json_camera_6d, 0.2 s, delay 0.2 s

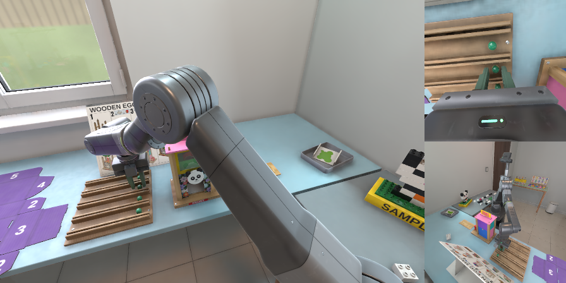R -273 158 712, 4 84 54, 96 -18 21, 27. Base. Camera 1303, -3 -84 -54
{"arm": {"position": [-0.273, 0.158, 0.712], "rotation": [-0.273, -0.511, 0.815, 0.961, -0.176, 0.212], "gripper": 0.027}, "base": [0.000, 0.000, 0.000]}

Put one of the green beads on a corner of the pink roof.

{"arm": {"position": [-0.273, 0.167, 0.717], "rotation": [-0.274, -0.512, 0.814, 0.961, -0.176, 0.213], "gripper": 0.027}, "base": [0.000, 0.000, 0.000]}
